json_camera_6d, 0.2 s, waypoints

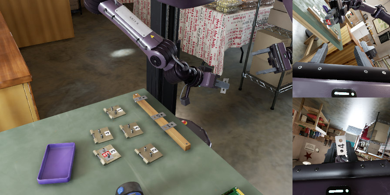R 275 -44 984, 84 18 50, -49 -12 86, 24. L 431 -134 1061, -96 23 -16, -25 -96 11, 66. Camera 636, 0 -84 -55
{"right": {"position": [0.275, -0.044, 0.984], "rotation": [-0.220, 0.975, 0.014, -0.489, -0.123, 0.864], "gripper": 0.024}, "left": {"position": [0.431, -0.134, 1.061], "rotation": [0.128, -0.142, -0.981, -0.247, -0.963, 0.107], "gripper": 0.066}}

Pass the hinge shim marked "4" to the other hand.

{"right": {"position": [0.294, -0.062, 0.996], "rotation": [-0.072, 0.996, 0.057, -0.465, -0.084, 0.881], "gripper": 0.015}, "left": {"position": [0.431, -0.131, 1.059], "rotation": [0.256, -0.072, -0.964, -0.247, -0.969, 0.007], "gripper": 0.066}}
